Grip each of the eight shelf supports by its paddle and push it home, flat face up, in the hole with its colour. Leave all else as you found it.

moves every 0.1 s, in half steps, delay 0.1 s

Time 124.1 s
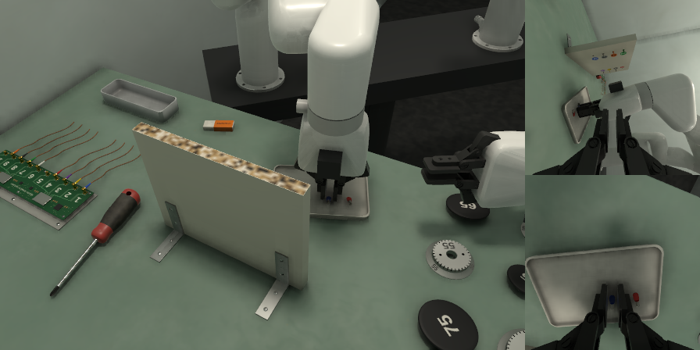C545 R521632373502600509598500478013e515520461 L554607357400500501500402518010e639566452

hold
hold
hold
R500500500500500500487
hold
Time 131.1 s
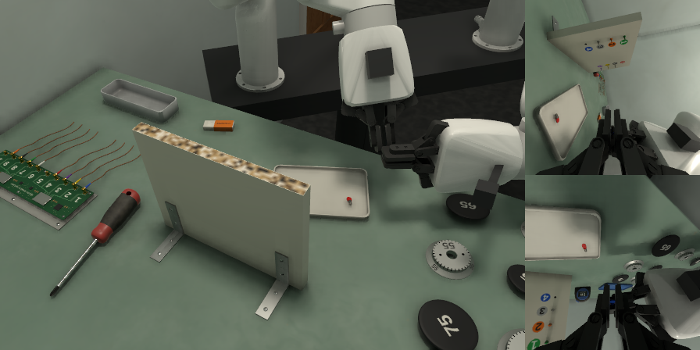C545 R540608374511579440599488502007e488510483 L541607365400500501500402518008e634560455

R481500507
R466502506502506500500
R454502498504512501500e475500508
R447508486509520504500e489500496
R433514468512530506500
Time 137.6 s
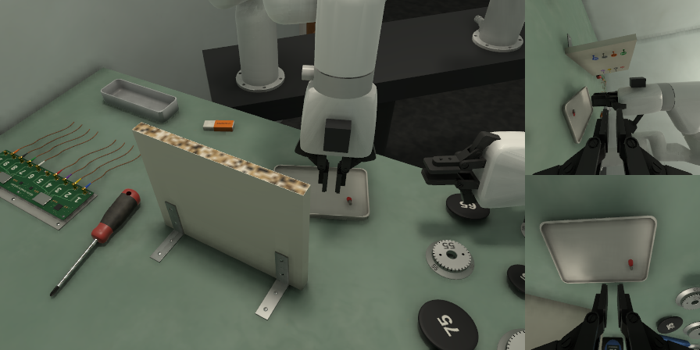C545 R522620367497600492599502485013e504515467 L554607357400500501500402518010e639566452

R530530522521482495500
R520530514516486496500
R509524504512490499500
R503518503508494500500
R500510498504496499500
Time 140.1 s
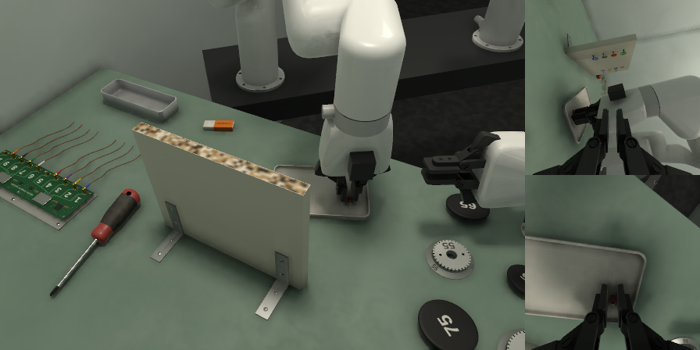C545 R529632372500600509600500502013e511520459 L554607357400500501500402518010e639566452

R500500500500500500487
hold
hold
hold
R500496500
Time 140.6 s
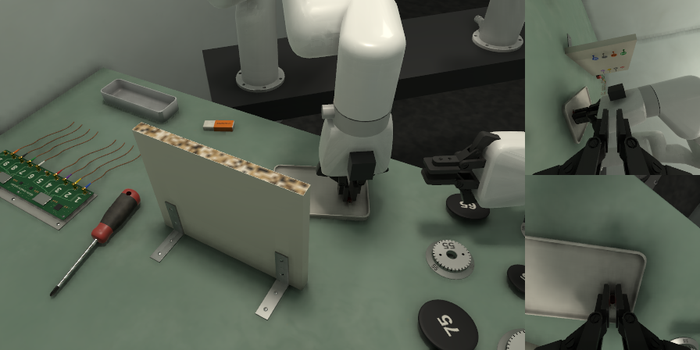C545 R529632372500600509600500502007e511520459 L554607357400500501500402518010e639566452

R500488500
R500474500
R500462502501500498500
R501448506503500495500 L491500504
R503434512504500491500 L475500514
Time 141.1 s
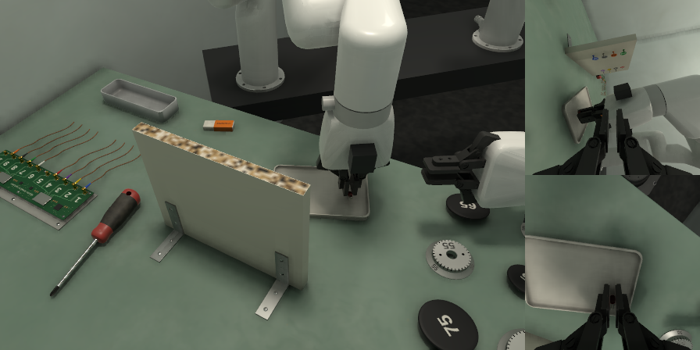C545 R529627372501600509600499502007e510519461 L554607357400500501500402518010e639566452

R512422518506500490500 L455498527
R520420522506500490500 L444498534
R529432520506500492500 L450500530
R534446513506500492500 L460502524
R536468504507500494500 L476498512e483492506
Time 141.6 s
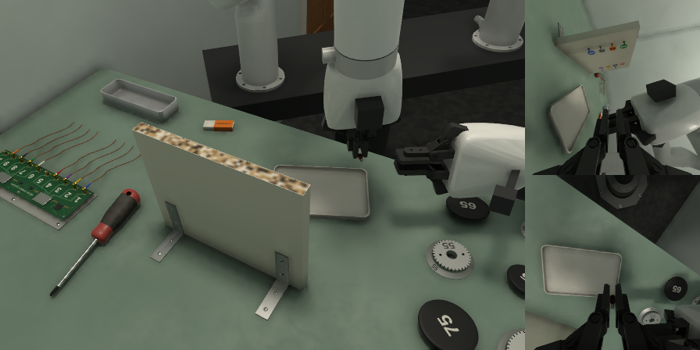C545 R532609376508599512600491501007e504515468 L544607363400500501500402518010e636562454

R531486499
R519496495501500498500
L500500500
R502500500500500498500 L500500500
R500500500
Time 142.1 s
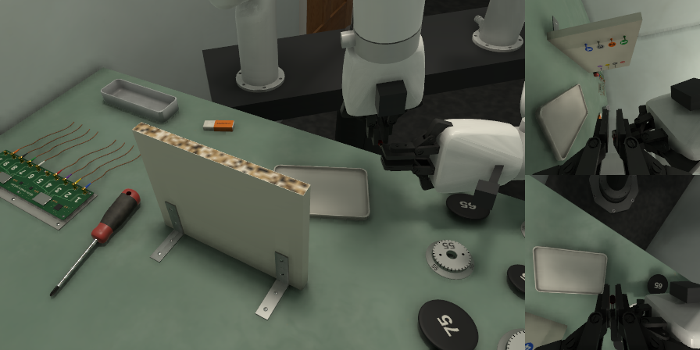C545 R538605377511598515599488501007e505515467 L541607365400500501500402518010e634560455

hold
hold
hold
hold
hold
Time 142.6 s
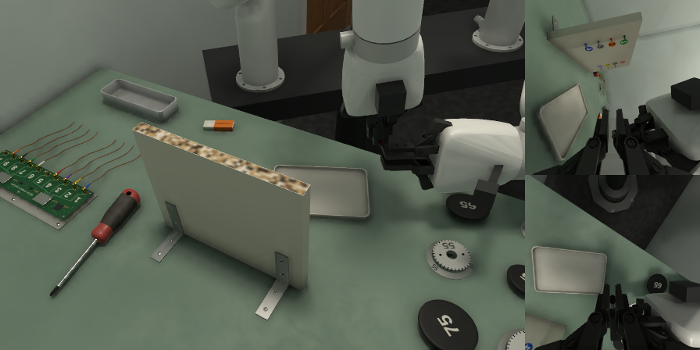C545 R538605377512598515599488501007e505515467 L541607365400500501500402518010e634560455

R502500491501502494500
R505500485500502490500
R504500481500502492500
R503498485
R502498489
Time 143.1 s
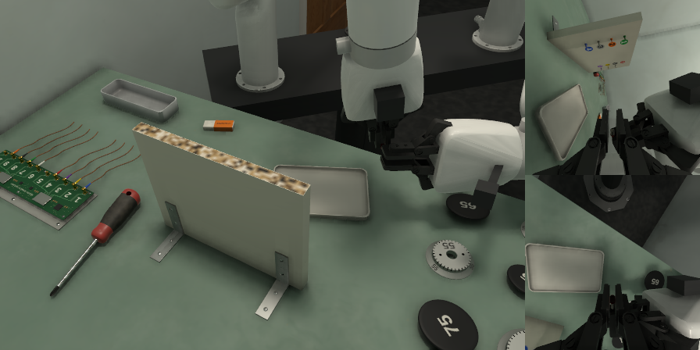C545 R539605375516598515599484500007e506516465 L541607365400500501500402518010e634560455

R499500494
hold
hold
L500500500500500500490
R500500500
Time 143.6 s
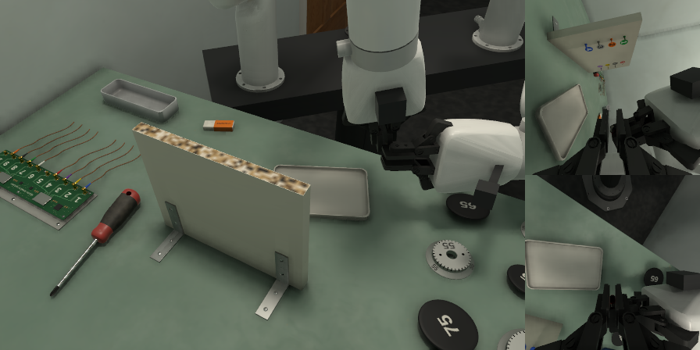C545 R539605373517597515599483500007e507517464 L541607365400500501500402518010e634560455

hold
L498500500
R500500500498500500510
R500500502492500500506
R501502504482502500500
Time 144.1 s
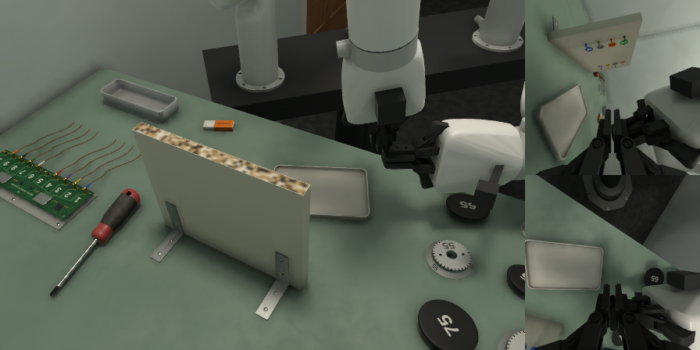C545 R539605373517598515599483500007e507517464 L541607365400500501500402518003e634560455

R499504502469504501500
R499506502464506502500
R501506504459506501500
R501506506459506501500
R501506506459506501500
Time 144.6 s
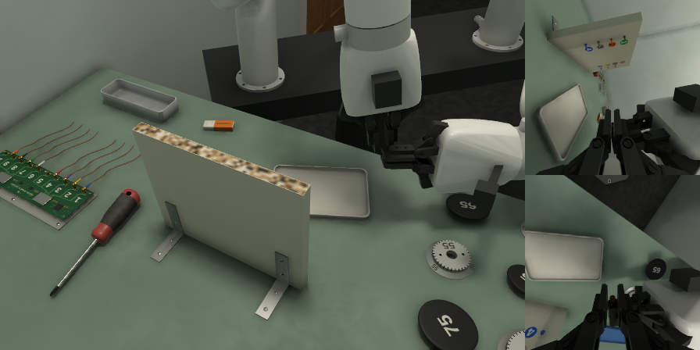C545 R539606373515598490599485501013e498512475 L541607365400500501500402518004e634561455

R500506502458506504500
R500506502458506504500
R502506501459504501500
R503506503463504500500
R505506503467504499500
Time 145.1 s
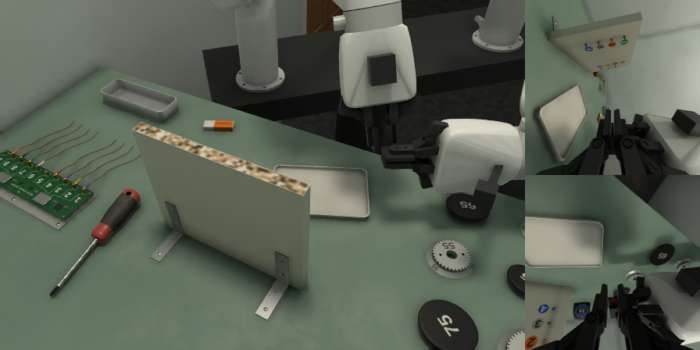C545 R539607374512589456599487501013e488510482 L541607365400500501500402518004e634560455

R503504503475502500500
R499504502484502500500
R500502500
hold
hold
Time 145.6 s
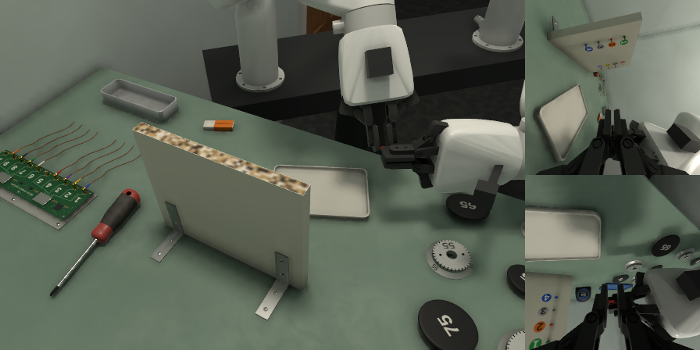C545 R540608375511579440599487501013e489510483 L541607365400500501500402518004e634560455

hold
hold
R498500500500500500487
hold
R500500500
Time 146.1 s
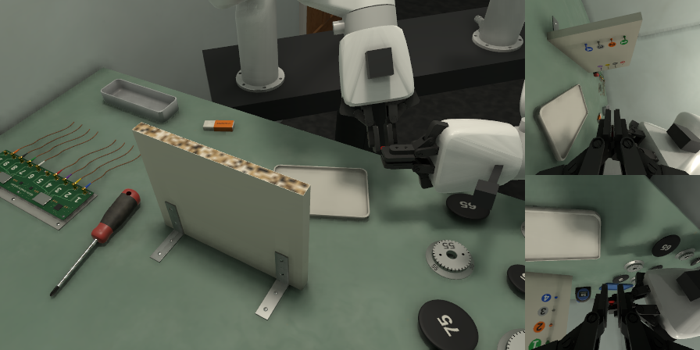C545 R540608374510579440599488501009e489510483 L541607365400500501500402518004e634560455

hold
L500500500500500500510
L500500500500500500504
R494500501
R481500507e481500505
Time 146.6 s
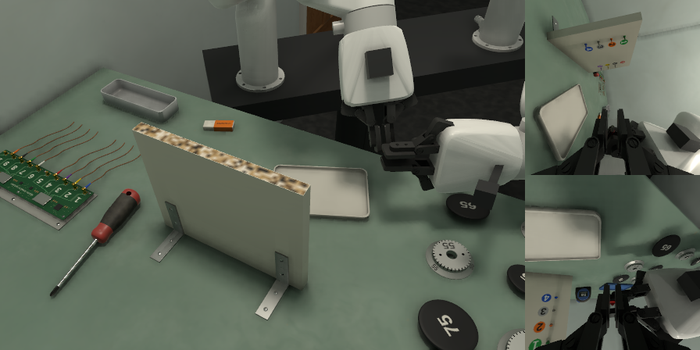C545 R540608375510579440599488501007e489510483 L541607365400500501500402518013e634560455

R464498506500502502500e468500512
R452494505502508501500e463500517
R434488507507514503500e457502528
R412480508509520502500
R396478510511524504500
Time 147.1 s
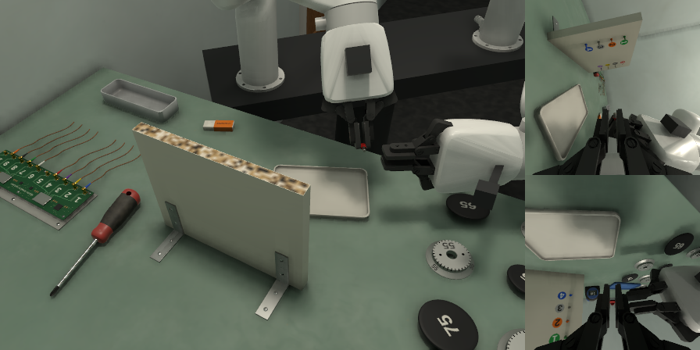C545 R530607376507580441599489496007e482511486 L541607365400500501500402518010e634560455

R391476509509526504500e443512546
R393476509509526504500e453514546
R390474505509526504500e462514542
R389476501511526504500e471512534
R391476499511526504500e481510525
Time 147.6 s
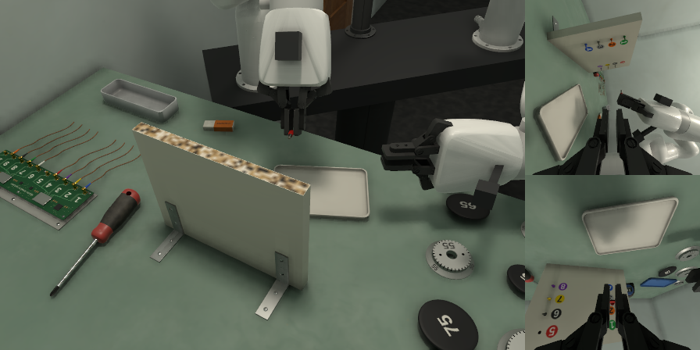C545 R506602378494584446597492477007e468514498 L541607365400500501500402518010e634560455

R394476494509524504500e491506514
R399478489509524504500e499500504
R412482484507520504500e506496492
R429486478507518504500e514492480
R451492476505512503500e517490476
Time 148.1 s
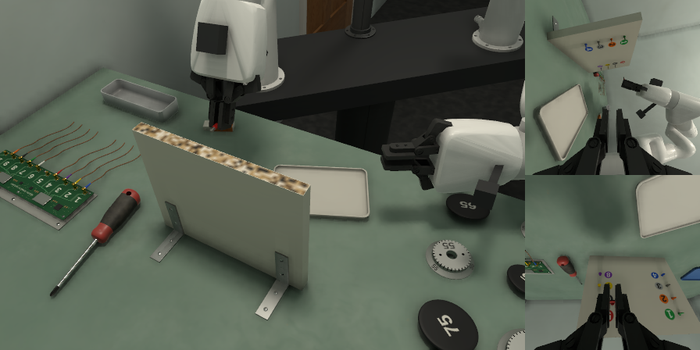C545 R478596377481588457589497455007e466515501 L541607365400500501500402518010e634560455

R472494478502508501500
R484498485502504501500
R493498489
R496500493
hold
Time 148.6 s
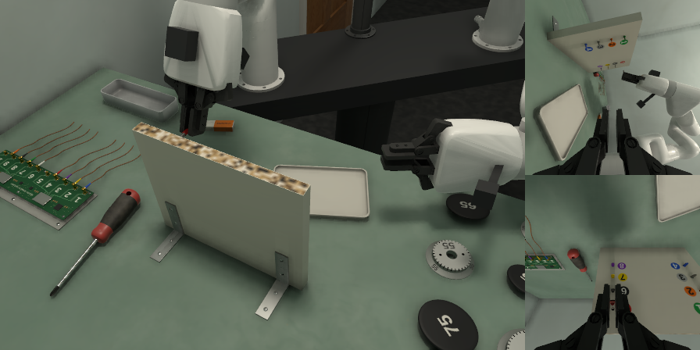C545 R470594372477589461586500449007e469513496 L541607365400500501500402518010e634560455

hold
hold
hold
hold
hold
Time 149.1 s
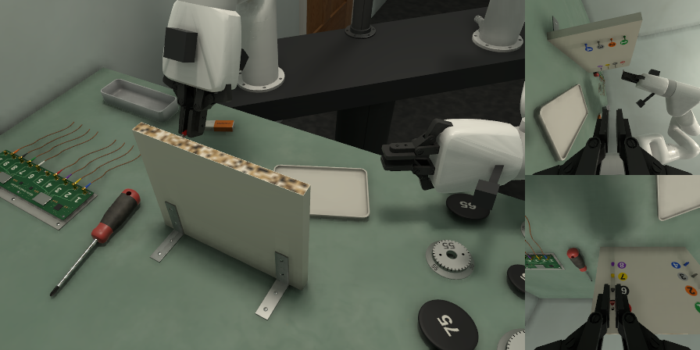C545 R470594372477589461586500449007e469513496 L541607365400500501500402518010e634560455

R497500495500500498500
R493500487497500497500
R489500480497500495500
R491498479499500494500
R490498482499500496500
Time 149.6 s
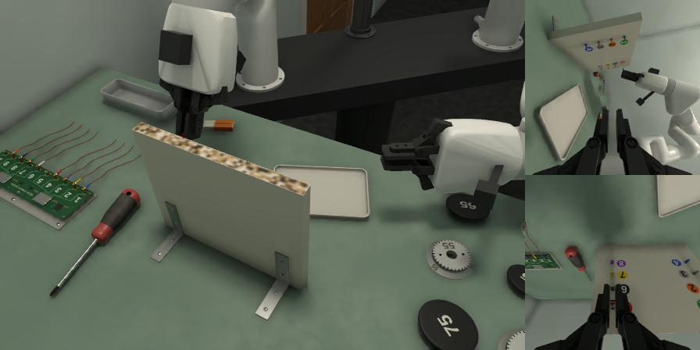C545 R469594370479589460586498449007e469513494 L541607365400500501500402518010e634560455

R491500488
R496500491
R496498493
R496500493
R494502493
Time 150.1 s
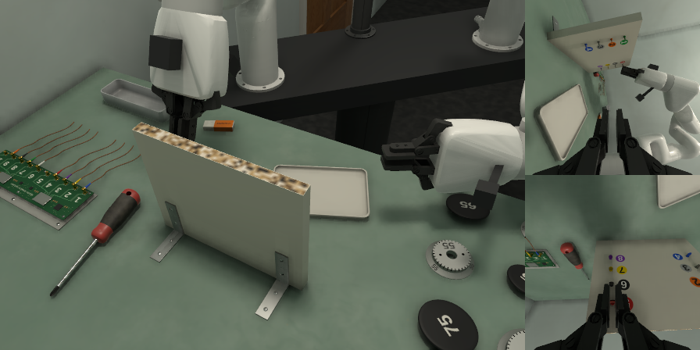C545 R467594366480589460586496449007e470513492 L541607365400500501500402518010e634560455

hold
hold
hold
R497500495
R496500491
